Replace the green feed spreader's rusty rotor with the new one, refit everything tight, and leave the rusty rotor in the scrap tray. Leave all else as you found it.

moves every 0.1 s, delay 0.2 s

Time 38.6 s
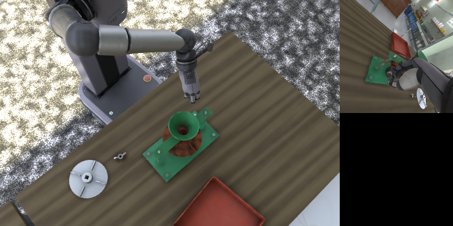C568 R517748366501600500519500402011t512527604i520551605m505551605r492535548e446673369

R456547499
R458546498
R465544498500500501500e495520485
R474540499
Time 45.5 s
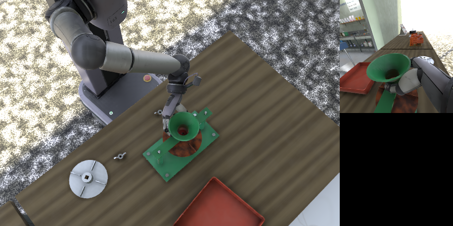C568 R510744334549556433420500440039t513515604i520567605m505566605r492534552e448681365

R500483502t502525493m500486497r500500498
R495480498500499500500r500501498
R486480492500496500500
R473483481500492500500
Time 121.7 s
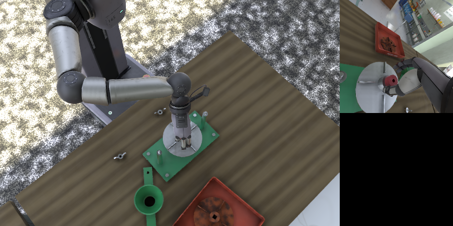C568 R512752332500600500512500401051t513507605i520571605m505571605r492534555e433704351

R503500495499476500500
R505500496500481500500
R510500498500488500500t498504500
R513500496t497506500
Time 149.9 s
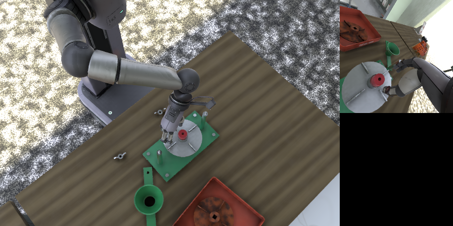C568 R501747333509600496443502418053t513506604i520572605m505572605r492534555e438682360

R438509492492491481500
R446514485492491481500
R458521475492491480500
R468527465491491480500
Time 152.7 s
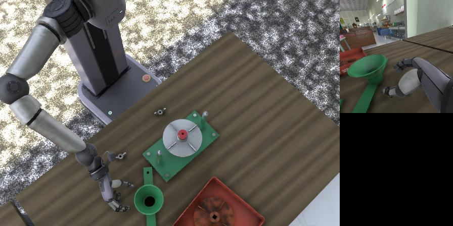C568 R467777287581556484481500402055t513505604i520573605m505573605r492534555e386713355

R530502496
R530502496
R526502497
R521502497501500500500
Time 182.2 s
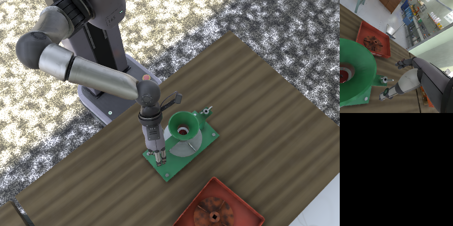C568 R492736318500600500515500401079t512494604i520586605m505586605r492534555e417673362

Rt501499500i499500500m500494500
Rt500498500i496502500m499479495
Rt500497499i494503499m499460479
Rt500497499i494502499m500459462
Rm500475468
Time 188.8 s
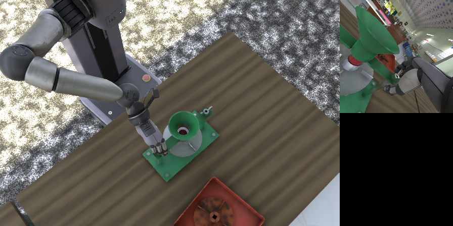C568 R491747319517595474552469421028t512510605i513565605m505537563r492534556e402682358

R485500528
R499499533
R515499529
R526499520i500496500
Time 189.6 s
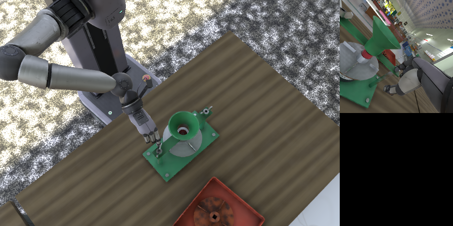C568 R488747329517595474552469420030t512510605i512569605m505537563r492534556e399682358

R490500471i501502500
R478500478e475513499
R471499492i500504501
R472500504i499504501
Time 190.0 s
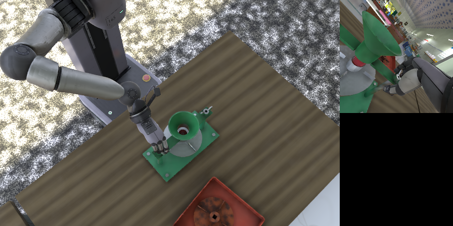C568 R493747321517595474552469421028t512510605i513565605m505537563r492534556e404681358

R481500511i498503500
R492500512
R500499506
R503499500i499498500
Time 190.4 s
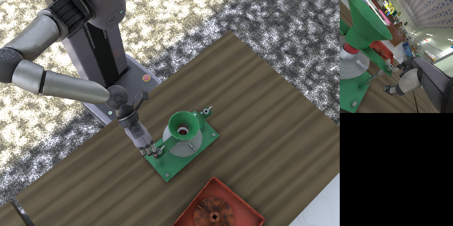C568 R484747320517595474552469421031t512510605i513571606m505537563r492534556e393686358

Ri500497500
Ri500497500
hold
hold
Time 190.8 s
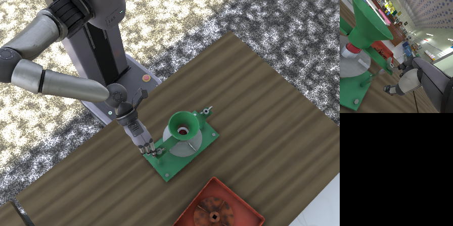C568 R484747320517595474552469420031t512510605i512570605m505537563r492534556e394686359

Ri501500500
R500499502
R499499504
R498499505
R498499506i500499500
R498499507
R499499508i500497500
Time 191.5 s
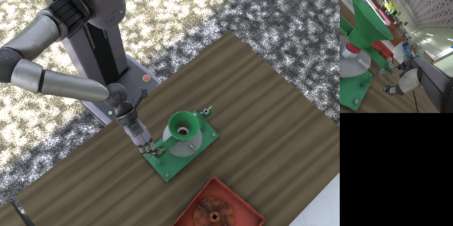C568 R484747321517595474552469420031t512510605i513570605m505537563r492534556e393686359

R499499508
R500499508i500496500
R500499508
R501498508i501495500
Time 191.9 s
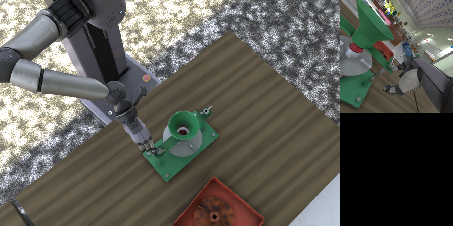C568 R483747323517595474552469420031t512510605i512571605m505537563r492534556e392686359

R502498508
R502499508i501494500
R503499508
R504499508i501493500
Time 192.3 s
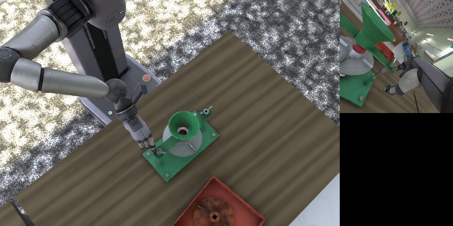C568 R483747324517595474552469420031t512510605i512571605m505537563r492534556e393685359

R505499508i502493500
R505499509
R506499509i503492501
R507499509
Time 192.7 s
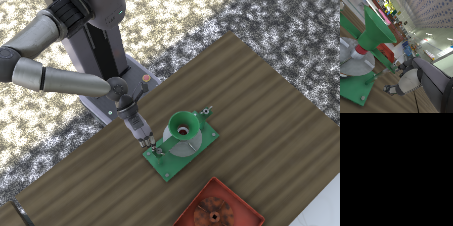C568 R484747326517595474552469420031t512510605i511570605m505537563r492534556e394685359

R508499508
R509499508i504491500
R501499502500500500500i504490500
Ri505490500
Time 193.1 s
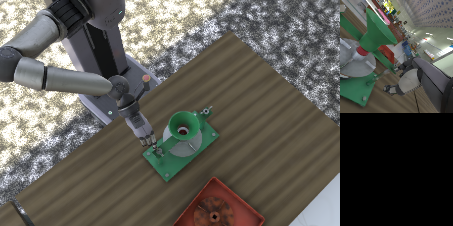C568 R485747327517595474551469420031t512510605i510571605m505537563r492534556e395684359

hold
hold
hold
hold
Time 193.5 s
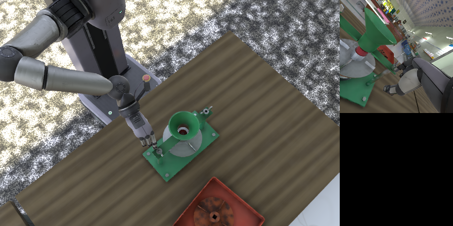C568 R485747326517595474550469419030t512510605i512568605m505537563r492534556e395684359

R498497498
R494492494
R495479494i503494499
R499465498499500500500i501499500
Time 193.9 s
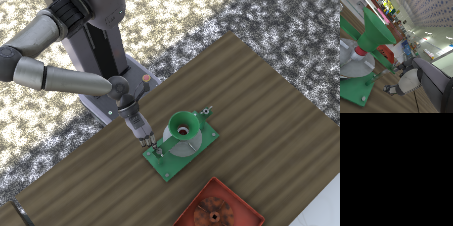C568 R484746326517595474550469419028t512510605i514566606m505537563r492534556e395684359

R509454505500503500500i498506500
R518448511500507500500i497507500e518468513
R529448518500509501500e532463514
R537455524500510501500
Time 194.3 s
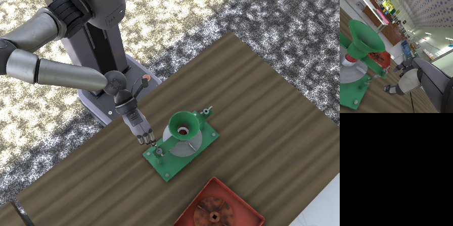C568 R484735325517595474549469419028t512510605i515565605m505537563r492534556e392681362

R545466529500510500500
R550478532500510500500
R554491534500510500500
R555501535500510500500
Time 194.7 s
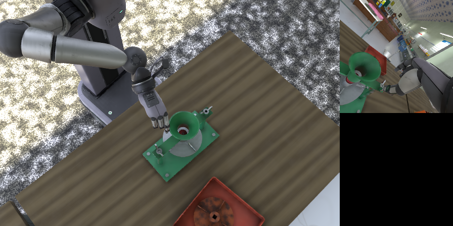C568 R497720333513595472539469413030t513510605i513568605m505537563r492534556e406668367

R553513534500510500500
R549524532499509500500
R541537527499509500500
R533545522500509499500
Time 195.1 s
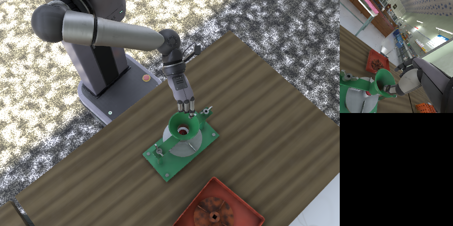C568 R515721344509595471528470409030t513510605i513568605m505537563r492534556e429662374

R524547516500507499500
R516544511500505499500
R508536506
R503527503
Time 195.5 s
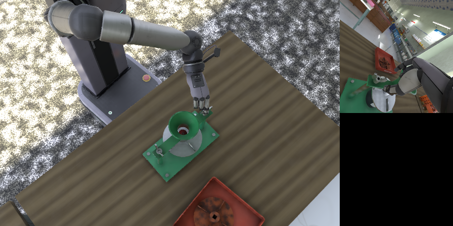C568 R526736351506595470519469407030t513510605i513568605m505537563r492534556e449667378

R500516502
hold
R500502501
hold
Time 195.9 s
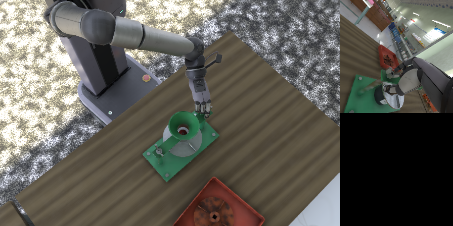C568 R527745352506595470518469407030t513510605i513568605m505537563r492534556e455672379

hold
hold
hold
R499499501
R498499501
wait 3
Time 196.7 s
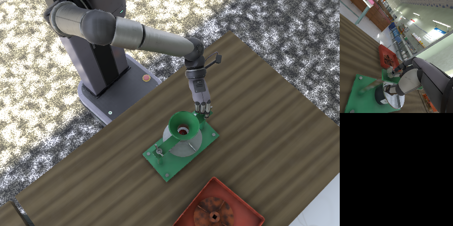C568 R527746352506595470518469407030t513510605i513568605m505537563r492534556e455673378

hold
R490499509
R483499518500500501500
R486499528
R497499533
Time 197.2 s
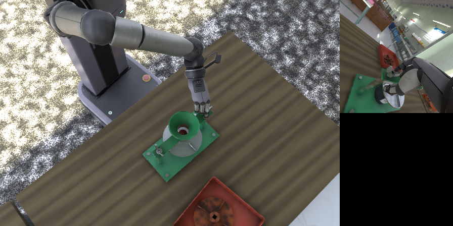C568 R526746352506595470518469407030t513510605i513568605m505537563r492534556e455672379

R513499529
R526499519
R531500503i500495501
R530500488i501495501
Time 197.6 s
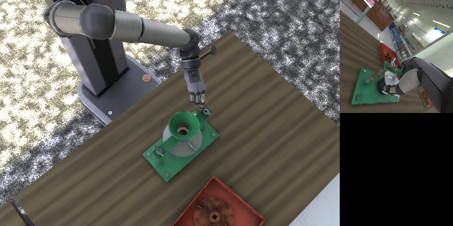C568 R524746361505595470518469406031t513510605i512572605m505537563r492534556e456670382

R518500475i501497501
R503500469i501500500
R486500472
R473500481i500504500
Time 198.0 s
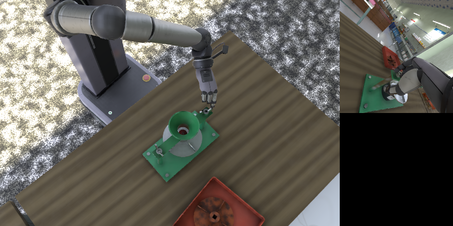C568 R533746359505595470518469406028t512510605i512565606m505537563r492534556e461675383

R468500496
R469499511i499506500
R479499524i499505500
R492499532i499503499
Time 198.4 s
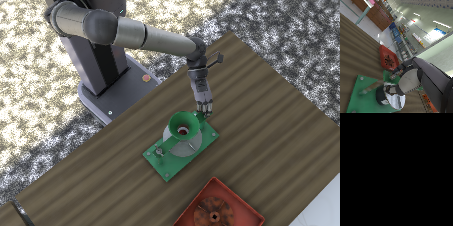C568 R527746352506595470518469407028t513510605i514565606m505537563r492534556e456672379

R510500531i499500499
R523500524
R531499510i499496500
R532499496i500495501
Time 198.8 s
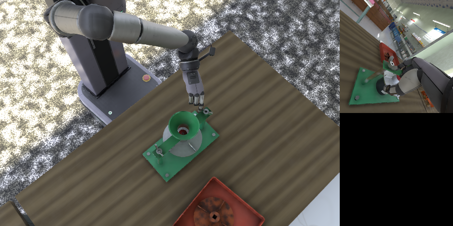C568 R523746360505595470518469406032t513510605i512574605m505537563r492534556e455670381

R524499482i502494501
R512500471
R494500469
R479500475i501502500
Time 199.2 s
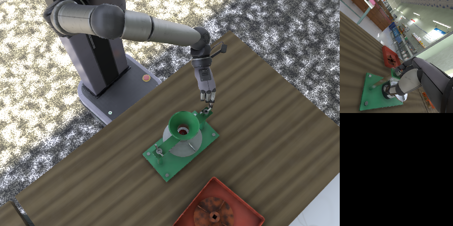C568 R533746361505595470518470406029t512510605i511567605m505537563r492534556e461674383

R470500489i500504500
R467499504i500505500
R474499518i499505500
R484499528i499504500
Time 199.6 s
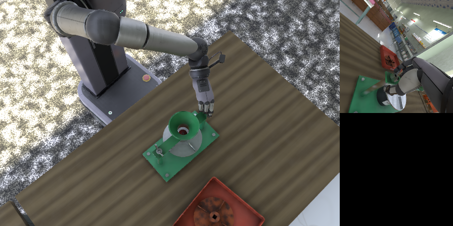C568 R530746353505595470518469407028t512510605i514564605m505537563r492534556e457673379

R501499532
R516500529i499498500
R528500517i499496500
R533500503i500495500
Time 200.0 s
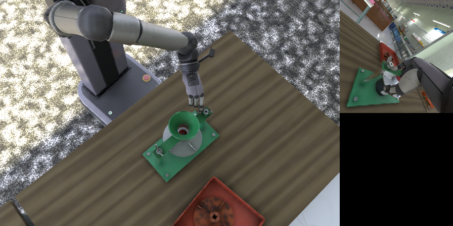C568 R523746359505595470518469407032t513510605i513573605m505537563r492534556e454670380

R529499488i501494500
R519499476i502495500
R502500470
R487500471i501501500
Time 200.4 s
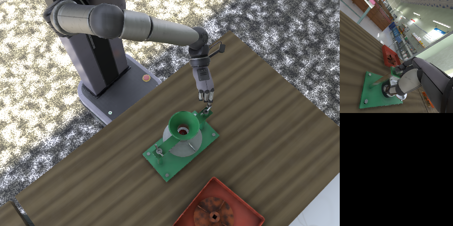C568 R532746362505595470518469406029t512510605i511567605m505537563r492534556e461674384

R474500482i500503500
R467500495i500505501
R470499511i499506501
R477499523i499505500
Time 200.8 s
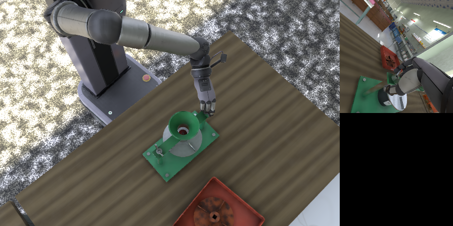C568 R530746353505595470518469407027t513510605i513564605m505537563r492534556e458674380

R493499531
R509499532
R523500524i499497500
R531500512
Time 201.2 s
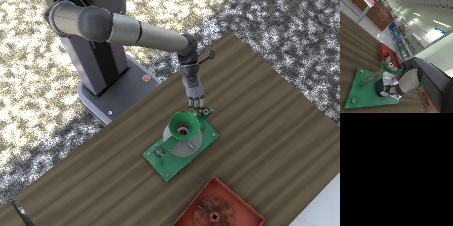C568 R522746358506595470518469407032t513510605i513572605m505537563r492534556e454670380

R531500495i500495500
R525499482
R511499471i501498500
R495500469i501500500
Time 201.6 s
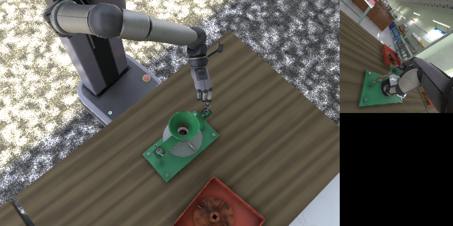C568 R530747362505595470518470406030t513510605i511569605m505537563r492534556e460673384

R479500476i501502500
R470500487
R469499503i500505501
R473499515i500505501
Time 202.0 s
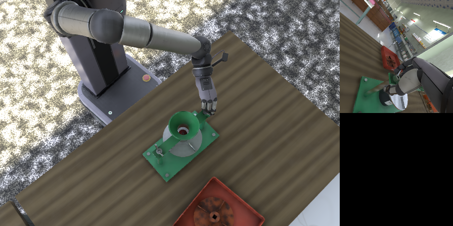C568 R531747353505595470518469407028t513510605i513564605m505537563r492534556e459675380

R485499518i499504500
R496499514
R501499506500500500500
R502499500i499497500
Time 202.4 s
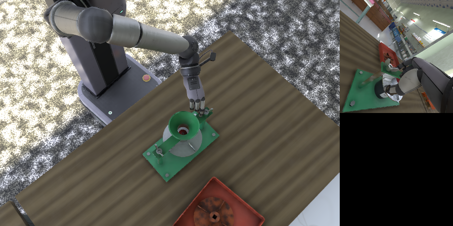C568 R523747355506595470518469407031t513510605i514571606m505537563r492534556e453670379

R501499498
R500499499i500496500
Ri500497500
Ri500497500
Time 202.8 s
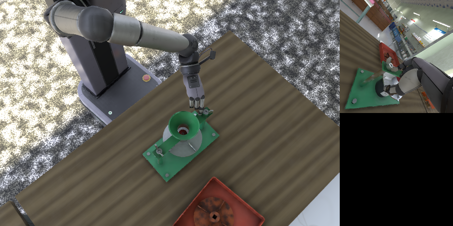C568 R523747356505595470518470407031t513510605i512571605m505537563r492534556e454670379

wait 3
R500499502
R500499504i501498500
R500499506
R500499508
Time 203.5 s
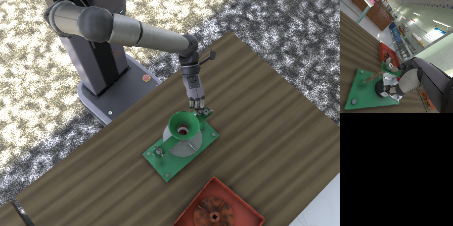C568 R523747356505595470518469407030t512510605i512569605m505537563r492534556e454670379

R500499508i500497499
R501499508
R501499507i501496500
R502499508i501496500e502502500
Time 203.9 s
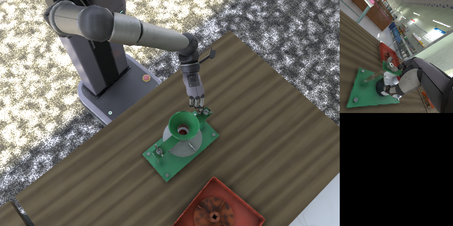C568 R523747357506595470518470406030t512510605i513570605m505537563r492534556e454670380

R502498508i501495500
R503498508
R504498507i501494500
R505499508
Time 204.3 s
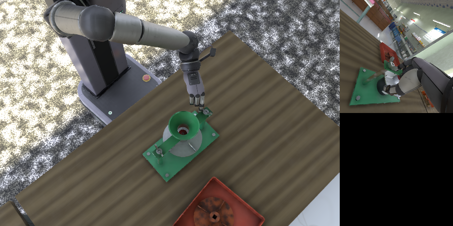C568 R523747359505595470518470406031t512510605i512571605m505537563r492534556e455671380

R506499508i501493500
R507498508i502492500
R508498508
R508498507i503491501
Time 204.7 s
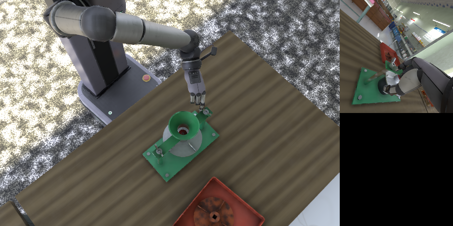C568 R524747360505595470517470406031t512510605i511571605m505537563r492534556e456671381

R509498507
R510499507i504490500
R501500502500500500500i504489500
hold
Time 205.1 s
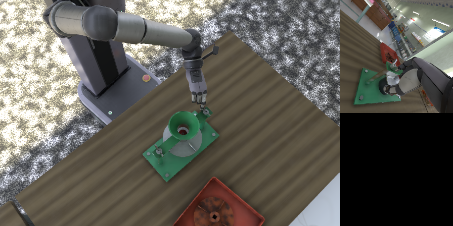C568 R525747361505595470516470406031t512510605i510571605m505537563r492534556e457672382

Ri505489500
hold
hold
hold
